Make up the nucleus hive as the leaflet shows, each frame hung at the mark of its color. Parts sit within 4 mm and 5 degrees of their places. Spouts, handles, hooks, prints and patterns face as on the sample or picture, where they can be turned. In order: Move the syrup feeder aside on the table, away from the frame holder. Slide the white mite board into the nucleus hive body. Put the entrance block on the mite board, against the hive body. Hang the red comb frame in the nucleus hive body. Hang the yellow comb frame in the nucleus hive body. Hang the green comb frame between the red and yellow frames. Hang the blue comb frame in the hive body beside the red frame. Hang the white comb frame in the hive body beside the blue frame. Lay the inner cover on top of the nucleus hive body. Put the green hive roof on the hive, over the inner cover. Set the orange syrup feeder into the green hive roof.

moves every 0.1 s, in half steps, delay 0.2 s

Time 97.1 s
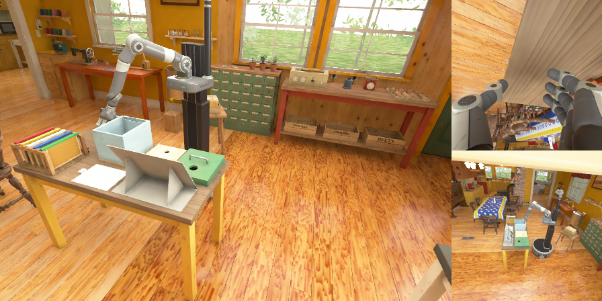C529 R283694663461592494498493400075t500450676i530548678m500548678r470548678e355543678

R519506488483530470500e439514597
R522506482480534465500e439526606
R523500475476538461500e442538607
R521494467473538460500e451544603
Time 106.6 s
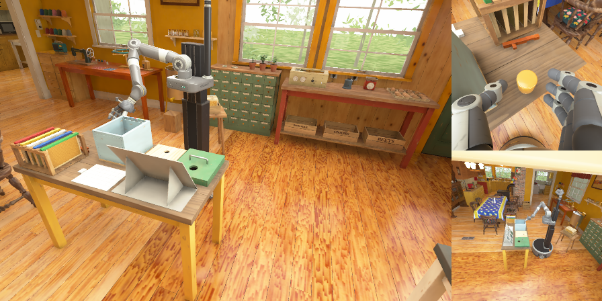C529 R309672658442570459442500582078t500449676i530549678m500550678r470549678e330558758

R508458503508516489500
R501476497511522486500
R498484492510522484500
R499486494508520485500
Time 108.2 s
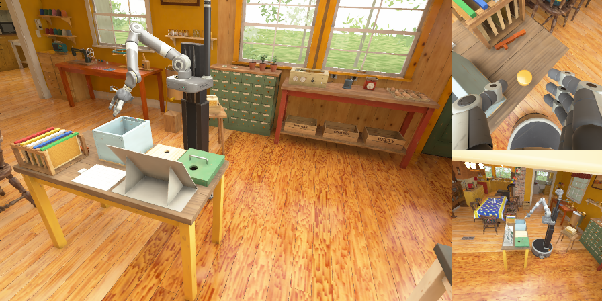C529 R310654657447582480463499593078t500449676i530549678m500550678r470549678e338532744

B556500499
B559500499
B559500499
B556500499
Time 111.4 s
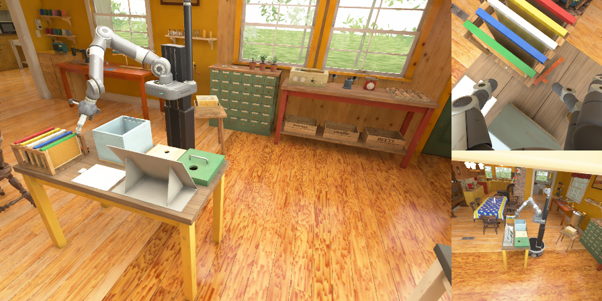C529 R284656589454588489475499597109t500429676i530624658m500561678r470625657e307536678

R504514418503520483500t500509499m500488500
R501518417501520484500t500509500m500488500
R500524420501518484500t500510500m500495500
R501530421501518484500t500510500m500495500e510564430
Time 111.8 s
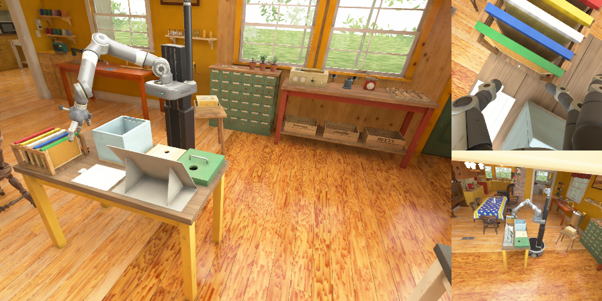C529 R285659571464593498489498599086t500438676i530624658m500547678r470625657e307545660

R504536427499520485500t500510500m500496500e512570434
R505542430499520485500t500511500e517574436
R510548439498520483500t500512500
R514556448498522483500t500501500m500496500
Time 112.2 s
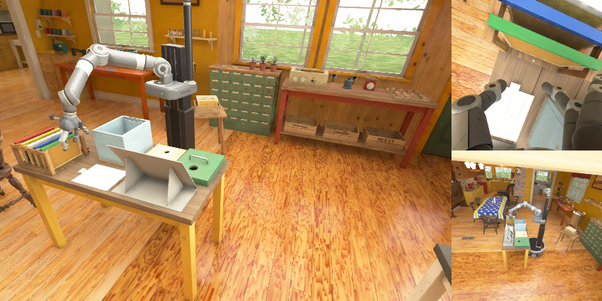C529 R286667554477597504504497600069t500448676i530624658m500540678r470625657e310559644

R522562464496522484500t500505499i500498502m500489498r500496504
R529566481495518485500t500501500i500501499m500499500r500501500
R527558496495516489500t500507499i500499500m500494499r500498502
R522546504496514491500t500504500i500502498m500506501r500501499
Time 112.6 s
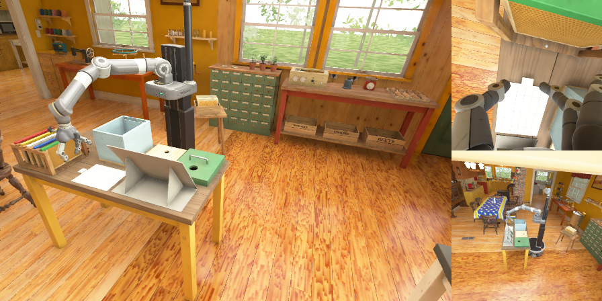C529 R291680544491599505520497598055t500455676i530623658m500533677r470624658e315575632

R521536505496510493500i500503497
R515530508499506494500r500503497
R510520506499504494500m500502500
R506512504498504496500i500504496
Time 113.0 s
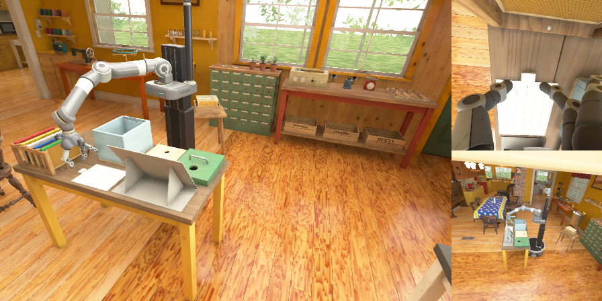C529 R296690544498600504529497596055t500459675i530622660m500537678r470622659e315581631

R504508503
R504506503499502498500i500504496
Ri500503497
hold
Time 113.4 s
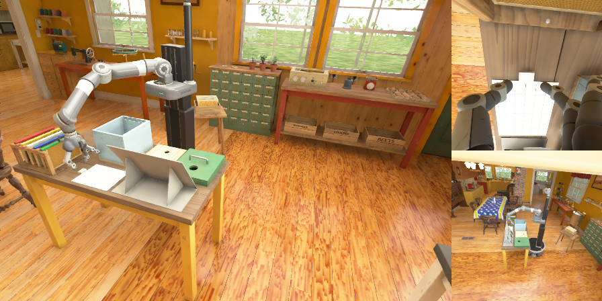C529 R297693545500600503531497595055t500460676i530622660m500538678r470622659e314583632

hold
R500512500
R499528498i500503497
R501538497500498500500
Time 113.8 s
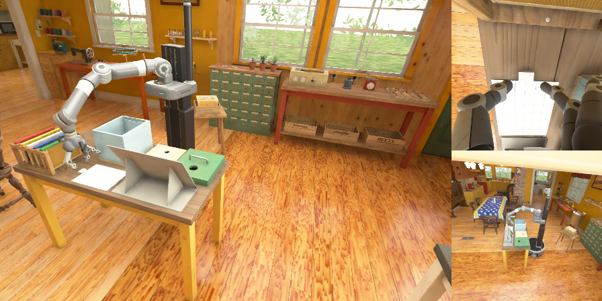C529 R297693545501600503532497595055t500460676i530621660m500538678r470622659e314584632

R501540497
R500532500i500503497
R500520500
R502512499
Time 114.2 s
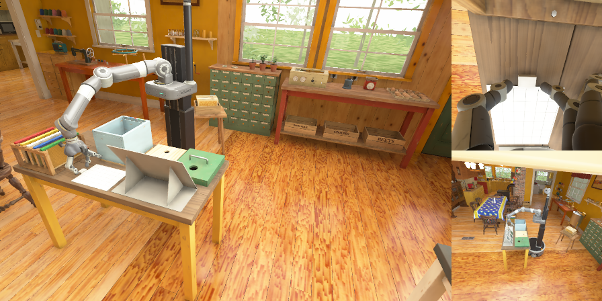C529 R297701545501600503531497595055t500460676i530620661m500538678r470622659e316589630

R502508499i500503497
R500504500
Ri500503497
Ri500503497
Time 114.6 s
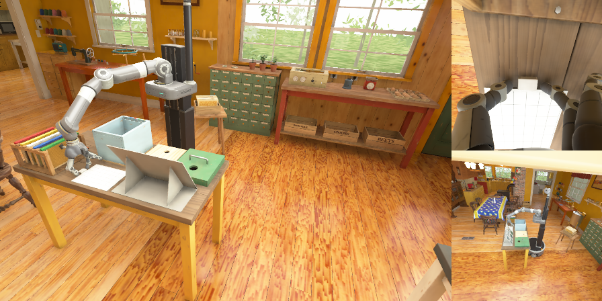C529 R297704545501600502531497595055t500460675i530618662m500538678r470622659e316591630

Rt500499501i500503497
Rt500503501i500508493m500496500
Rt500511500m500488500
Rt500512500m500488500
Rt500513500m500488500
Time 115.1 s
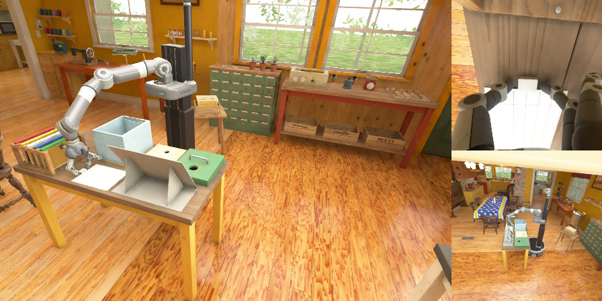C529 R297704545501600502531498595053t500460676i530618663m500537678r470622659e316591630

Rt500503499i500503497m500495499r500502498
Rt500511496i500500499m500482493r500499500
Rt500520492i500497503m500468486r500496503
Rt500526490i500494505m500463483r500494505
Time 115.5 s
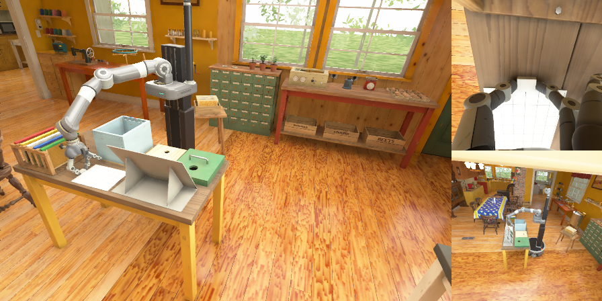C529 R297704545501600502531498595036t500468676i530621660m500528679r470622660e316591630

Ri500494505r500494504
Rt500525491i500493505m500463483r500495503
Ri500494504r500496503
Ri500495503r500492505
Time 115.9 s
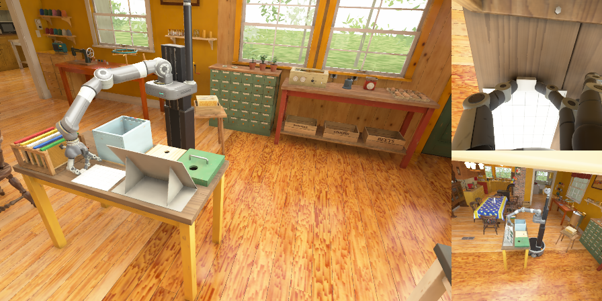C529 R297704545501600502531498595033t500470675i530614666m500526677r470612667e316591630

Ri500494504
Ri500494504r500497502
R501500502i500494503r500497501
R501490502502500504500i500498501r500497501
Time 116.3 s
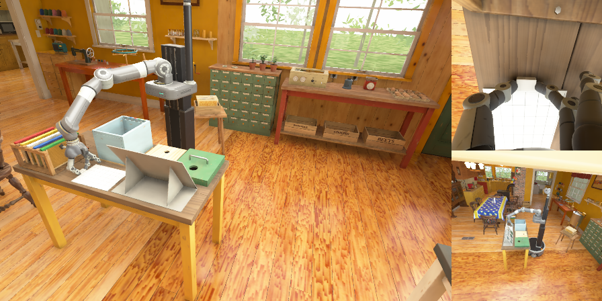C529 R297704545501600502531498595033t500470675i530607671m500526677r470604672e316591630

R500478500503500510500i500499501r500498501
R503460496506500517500i500497502r500495502
R505446497510500524500i500498501e513450482
R506436499510500529500i500503498
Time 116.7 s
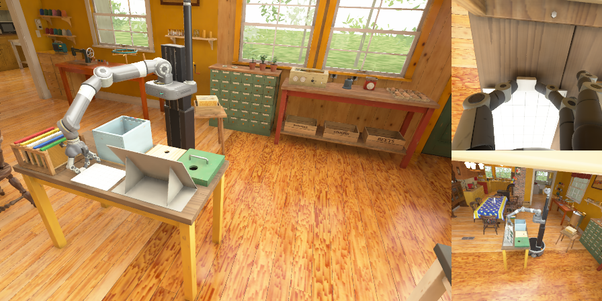C529 R297701545496600504531498595033t500470675i530604673m500526677r470602673e316588630

R504434500509500531500i500502499r500496502
R504434498511500530500
R505434497511500530500
R505436497511500530500i500501499
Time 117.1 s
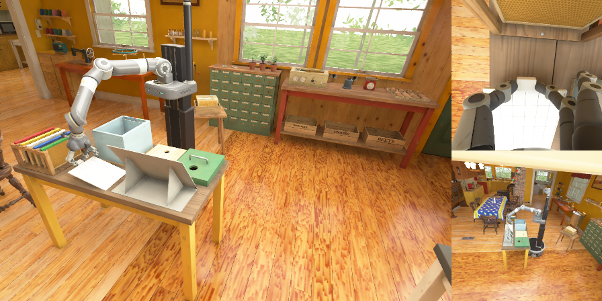C529 R298687545474596511532498595033t500470675i530604673m500526677r470596676e320575625

R504438498511500530500
R505442497511500530500
R505444497511500530500i500498501
R504446500511500530500
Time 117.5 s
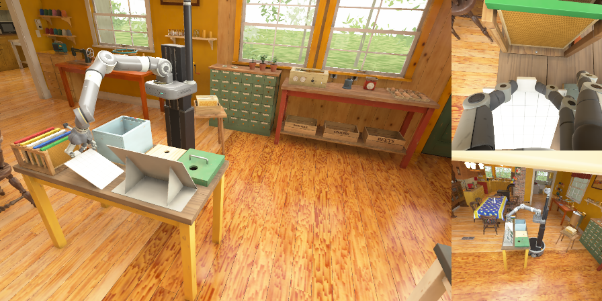C529 R298673545453586518532498595033t500470675i530604672m500526677r470595676e329564619

R504446500511500530500e542486477
R504446498507500523500i500497501
R502448499504500513500
R500460500
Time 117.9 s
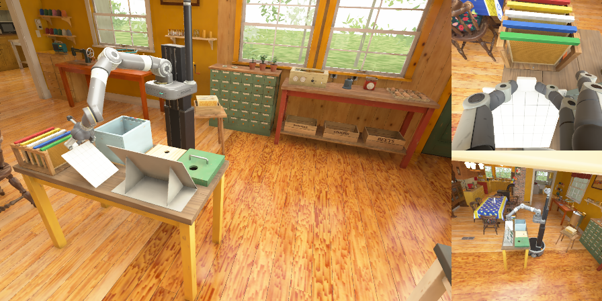C529 R299660545435572524532498595033t500470675i530602673m500526677r470595677e338559613

R498476501i500496502
R500486500
R500490500
hold
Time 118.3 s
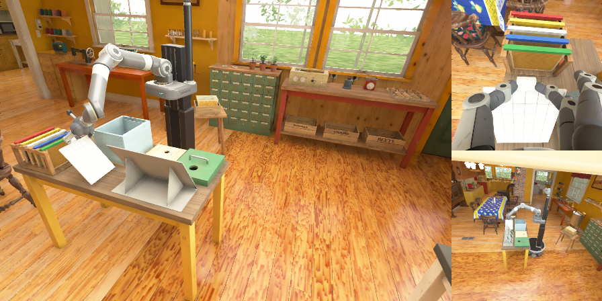C529 R299653544432570524532498595033t500470675i530598675m500526677r470595677e341555612

hold
hold
R500492500497492499500
R501482497495484498500
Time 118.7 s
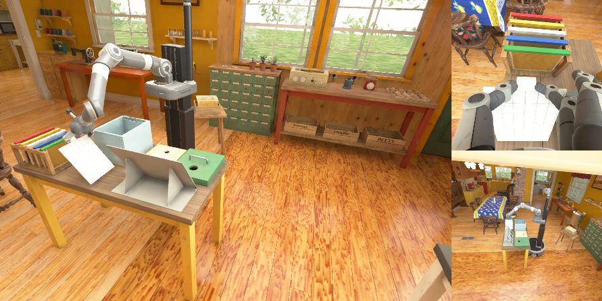C529 R299652544432569525532498595033t500470675i530596676m500526677r470595677e341554613

R500466496493472499500
R500450491490460498500e466434557
R501434488488452499500e462426572
R503424487488448499500e466424580
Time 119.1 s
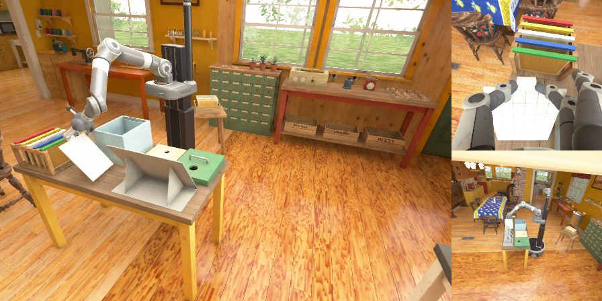C529 R299647543430570510516502599033t500470675i530596676m500526677r470595677e339547617

R504422487489446501500e470426587
R504422489488446504500e472434592
R504422494488446504500e474440596
R505422497489446505500e476446599
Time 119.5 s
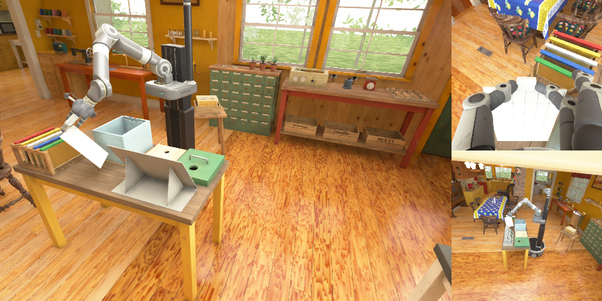C529 R300630539431569476476510597033t500470675i530596676m500526677r470595677e332531634

R507426501491446504500e479454602
R509430504492446506500e484462602
R509432509493446508500e487468600
R512436514495444507500e491474598
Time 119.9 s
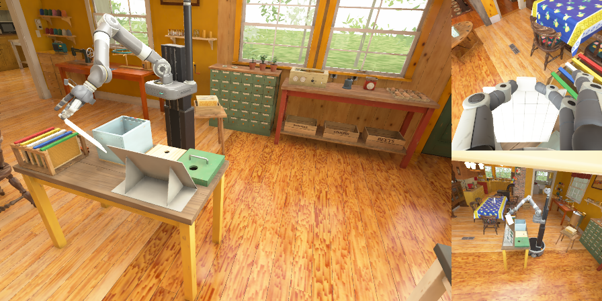C529 R302614538445563446439514578033t500470675i530596676m500526677r470595677e327519656

R512440519496444509500
R513446521496446509500
R513454522497450508500
R513460522501452506500
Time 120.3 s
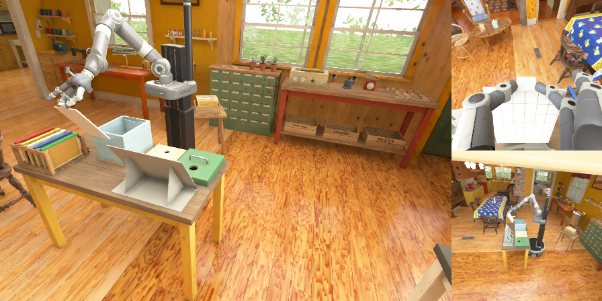C529 R305600541467557425412510546033t500470675i530596676m500526677r470595677e326512677

R514464524502452508500
R516466528502452508500
R517474534504450507500
R521478541505448506500
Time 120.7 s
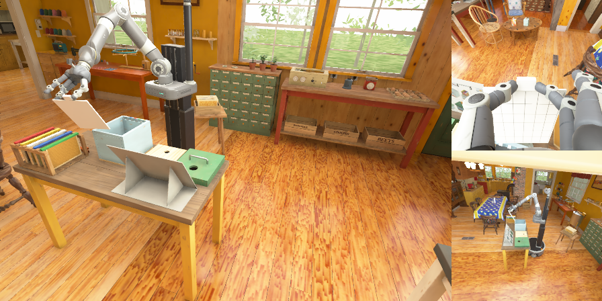C529 R310592546493557418401503510033t500470675i530596676m500526677r470595677e335504686

R522484545508446507500e500500509
R525492550508446507500e487508506
R525500550510446506500e481512503
R527506549510448506500
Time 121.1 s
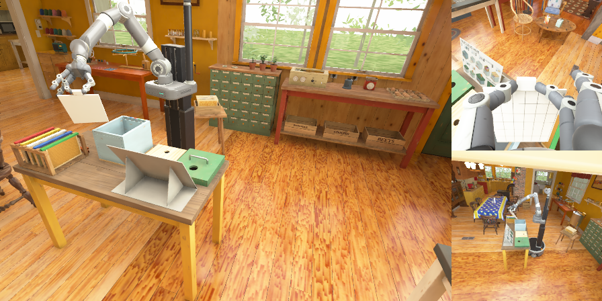C529 R317588556521561424405497470033t500470675i530596676m500526677r470595677e340500688

R525510546511454504500
R521510537509464500500
R515508526506474499500
R507506514504482500500
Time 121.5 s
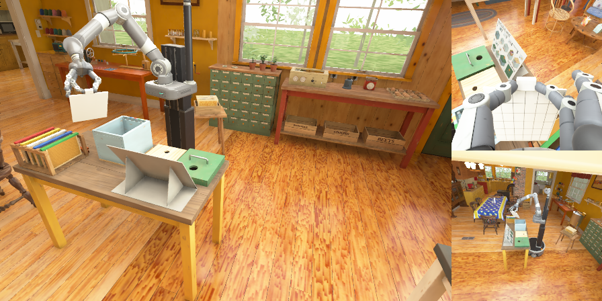C529 R324590567544567441422496438033t500470675i530596676m500526677r470595677e336503689

R504502509503490501500
R503500505501494502500
R502500504503496501500
R500500500502498499500
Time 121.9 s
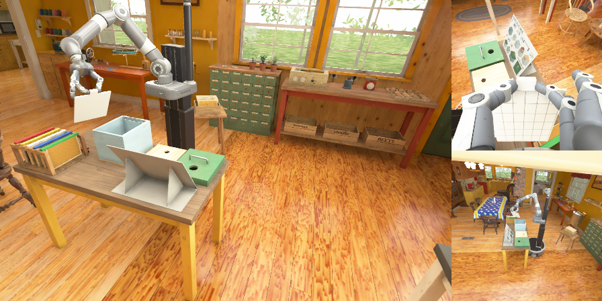C529 R326592571550569448429498429033t500470675i530596676m500526677r470595677e333505688

hold
hold
hold
Re507494496
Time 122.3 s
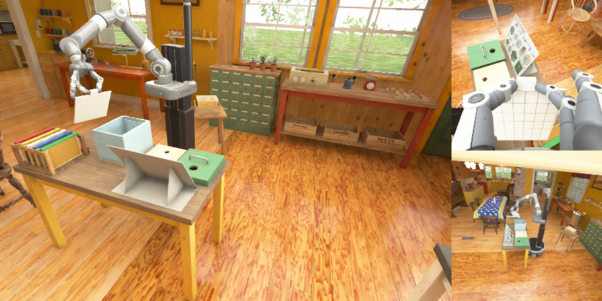C529 R326592571551569449431498428033t500470675i530596676m500526677r470595677e333505687

Re520486486
Re530482476
Re531480473
Re531482473
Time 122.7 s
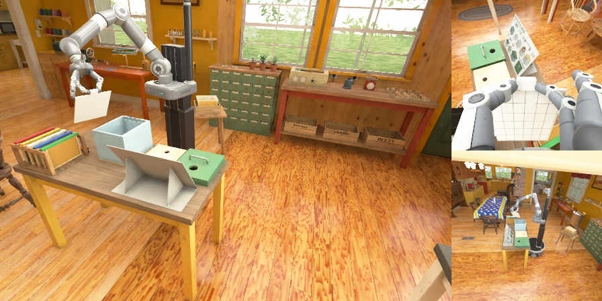C529 R326592571551569449430498428033t500470675i530596676m500526677r470595677e335504686

R500500500501500502500e530484474
Re530486474
Re528488475
Re526490476
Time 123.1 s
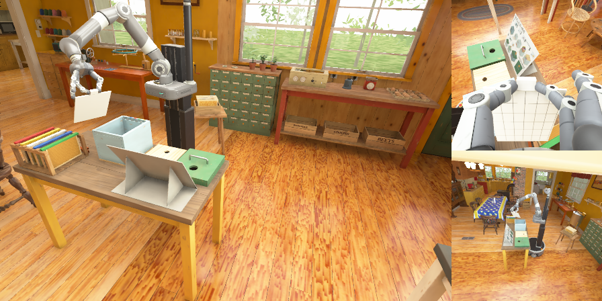C529 R326592571551569449430498428033t500470675i530596676m500526677r470595677e341500680

Re526490476
Re526492476
Re524494477
Re522494478
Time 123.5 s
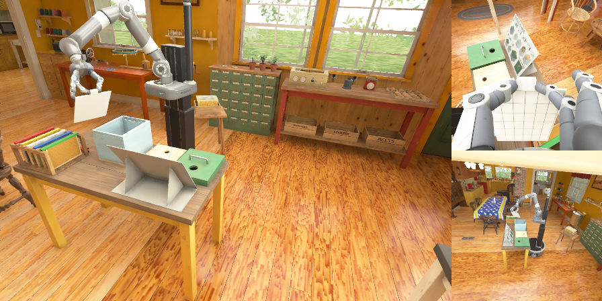C529 R326592571551569449430498428033t500470675i530596676m500526677r470595677e347498674

Re521494479
Re521496479
Re521496479
hold
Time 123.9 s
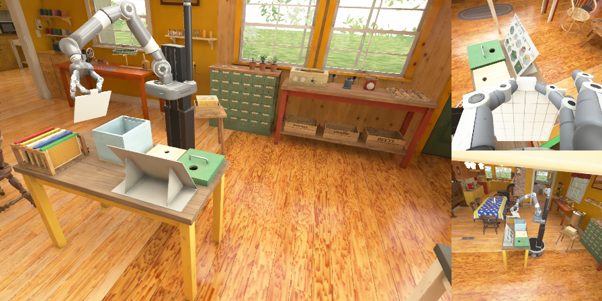C529 R326592571551569449430498428033t500470675i530596676m500526677r470595677e351497669

Re507498492
hold
R500498500
hold
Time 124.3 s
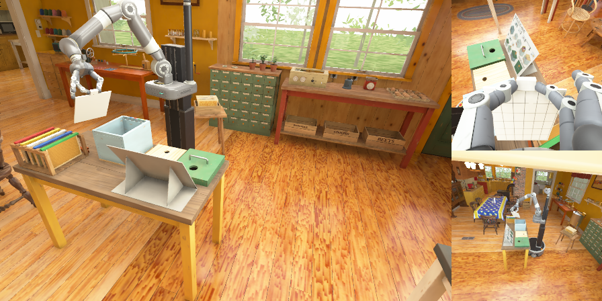C529 R326592571551569449430498428033t500470675i530596676m500526677r470595677e354496666

hold
B498500500
B490500500
B478500500
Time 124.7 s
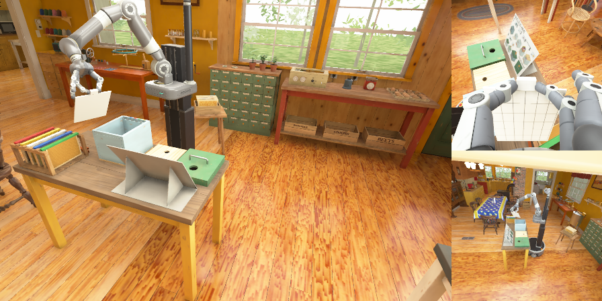C529 R326592571551570449430498428033t500470675i530596676m500526677r470595677e354496666

B465500500
B455500500
B447500500
B441500501
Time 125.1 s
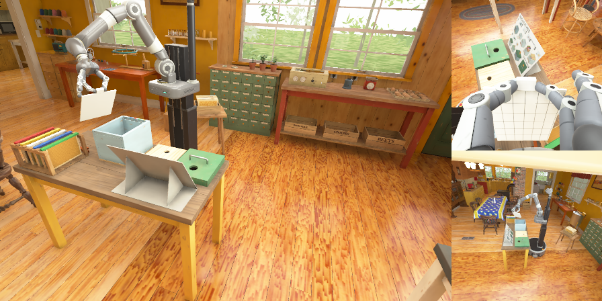C529 R332592581551570449431498428033t500470675i530596676m500526677r470595677e359496673

B438500501
B437500501
B439500500
B444500500
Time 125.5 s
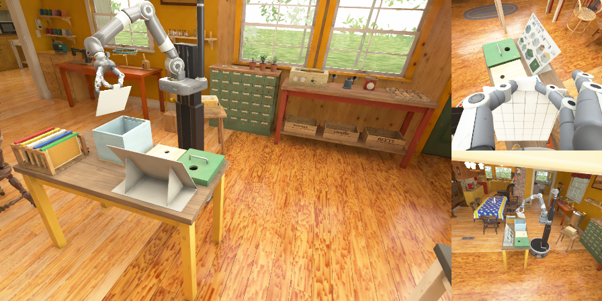C529 R346592603551569449431498428033t500470675i530596676m500526677r470595677e373496695

B450500500
B459500501
B470500501
B482500500
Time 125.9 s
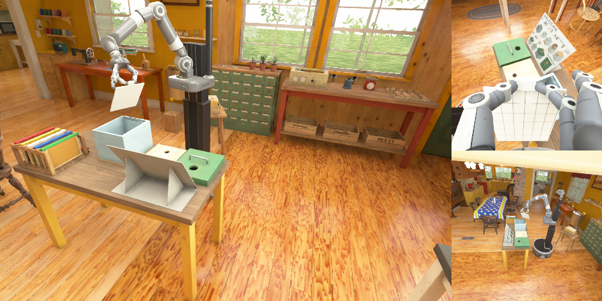C529 R359592624551569449431498428033t500470675i530596676m500526677r470595677e386496716

B493500500
hold
hold
hold
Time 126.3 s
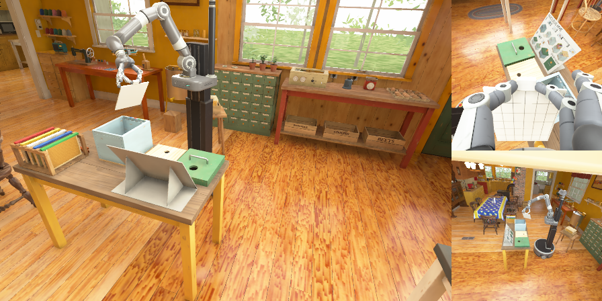C529 R363592629551569449431498428033t500470675i530596676m500526677r470595677e391496724

hold
hold
hold
R505498515500492500500
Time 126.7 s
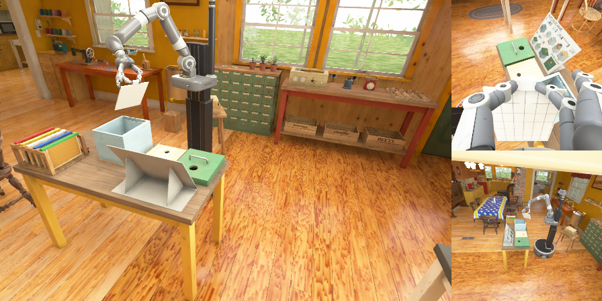C529 R363592629551570449431498428033t500470675i530596676m500526677r470595677e391496723

R512496532500482500500
R518494554500472500500
R522494572500464500500
R525498586503456501500
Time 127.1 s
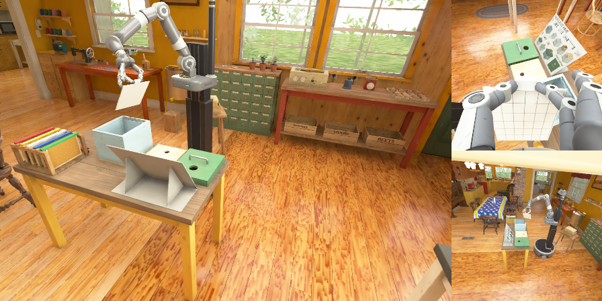C529 R365591634555569454438498422033t500470675i530596676m500526677r470595677e391496724

R527504594503448501500
R525516595502444499500
R526528592502444499500
R524540584502442499500
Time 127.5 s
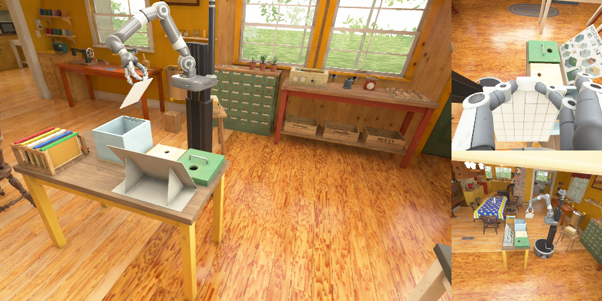C529 R371592653567570475468497405033t500470675i530596676m500526677r470595677e390496727

R521548574502440499500
R517560561502442499500
R513568552503442501500
R509576540503442501500
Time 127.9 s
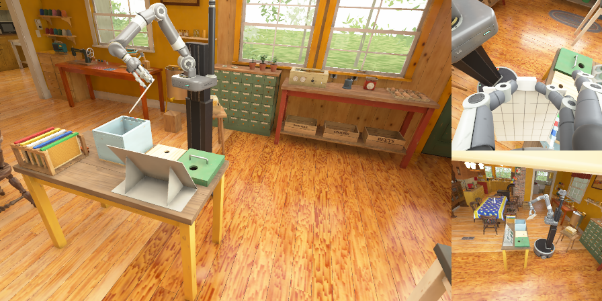C529 R376601672572570505510497401033t500470675i530596676m500526677r470595677e386498727

R503582528503442501500
R494588514501442502500
R487592504500442500500
R479594490500444500500
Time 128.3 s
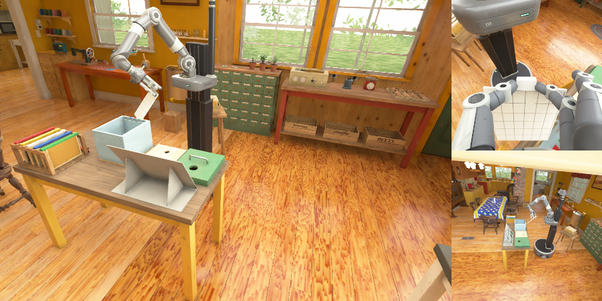C529 R377618680563569536551498414033t500470675i530596676m500526677r470595677e378505719

R472594480499444503500
R468588471499444503500
R469580469499448503500
R479570477497464504500
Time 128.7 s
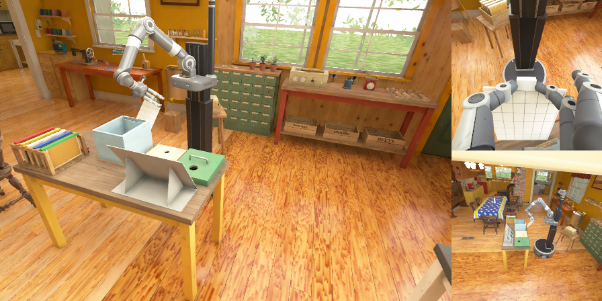C529 R371639678542568559583498444033t500470675i530596676m500526677r470595677e369519704

R492562493491480504500
R507556523479494508500
R523554551468504512500
R532554560462508513500
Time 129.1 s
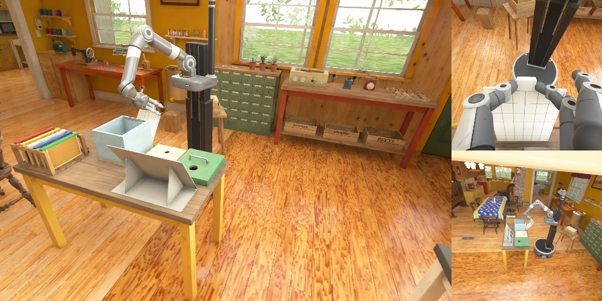C529 R368655675526571565594498465033t500470675i530596676m500526677r470595677e368531692

R535556556462510513500
R531560549462510513500
R530562543462508513500e485480550
R527560536465508511500e486494534
